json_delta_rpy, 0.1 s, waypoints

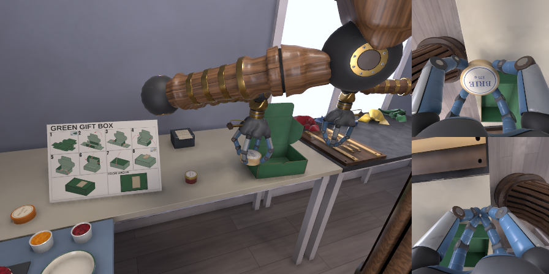R 481 -284 141, 0 0 -100, -62 78 0, 6, tips 0 -13 179, 13 0 179, 0 13 179, -13 0 179. L 494 168 137, 1 1 -100, 79 61 1, 83, tips 0 50 178, 52 0 178, 0 -53 179, -51 0 179. Base. Camera -239 662 632, 84 -32 -44, -34 -94 4

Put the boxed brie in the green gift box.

{"right": {"position": {"x": -0.6, "y": -0.1, "z": 0.4}, "grip": 0.02, "thumb": {"thumb_x": 0.0, "thumb_y": 1.8, "thumb_z": -1.4}, "index": {"index_x": -1.1, "index_y": 0.6, "index_z": -0.6}, "middle": {"middle_x": 0.1, "middle_y": -1.6, "middle_z": -0.8}, "ring": {"ring_x": 0.6, "ring_y": -0.1, "ring_z": -0.4}}, "left": {"position": {"x": -7.4, "y": -18.9, "z": -0.2}, "rotation": {"roll": -0.5, "pitch": 0.3, "yaw": -1.4}, "grip": 0.35, "thumb": {"thumb_x": 0.0, "thumb_y": -14.4, "thumb_z": -4.4}, "index": {"index_x": -20.7, "index_y": -0.6, "index_z": -6.3}, "middle": {"middle_x": 0.1, "middle_y": 21.2, "middle_z": -6.4}, "ring": {"ring_x": 20.8, "ring_y": 0.2, "ring_z": -6.5}}, "base": {"forward": 0.0, "left": -0.1, "turn_left": 0.1}}
